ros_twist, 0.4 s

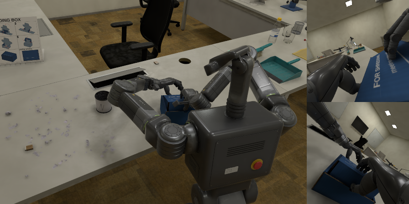R 440 -3 131, 40 -7 -91, 90 -15 41, 53, tips 15 18 124, 21 86 126, 4 85 126, -12 84 122, -28 79 109. L 582 -28 89, -19 -61 -77, -32 78 -53, 47, tips 15 -16 124, 21 -78 125, 4 -78 125, -12 -78 122, -28 -81 109. Base. Camera -522 505 963, 74 -27 -61, -29 -95 6

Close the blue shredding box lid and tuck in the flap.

right_twist: {linear: {x: -0.009, y: 0.002, z: -0.022}, angular: {x: 0.09, y: 0.52, z: 0.00}}
right_gripper: {position: 0.051}
right_thumb: {thumb_x: 0.000, thumb_y: 0.000, thumb_z: 0.000}
right_index: {index_x: 0.000, index_y: -0.007, index_z: 0.000}
right_middle: {middle_x: 0.000, middle_y: -0.003, middle_z: 0.001}
right_ring: {ring_x: 0.000, ring_y: -0.005, ring_z: 0.000}
right_little: {little_x: 0.000, little_y: 0.000, little_z: 0.000}
left_twist: {linear: {x: 0.000, y: 0.000, z: 0.000}, angular: {x: 0.00, y: 0.00, z: 0.00}}
left_gripper: {position: 0.047}
left_thumb: {thumb_x: 0.000, thumb_y: 0.000, thumb_z: 0.000}
left_index: {index_x: 0.000, index_y: 0.000, index_z: 0.000}
left_middle: {middle_x: 0.000, middle_y: 0.000, middle_z: 0.000}
left_ring: {ring_x: 0.000, ring_y: 0.000, ring_z: 0.000}
left_little: {little_x: 0.000, little_y: 0.000, little_z: 0.000}
cmd_vel: {linear: {x: 0.000, y: 0.000}, angular: {z: 0.000}}
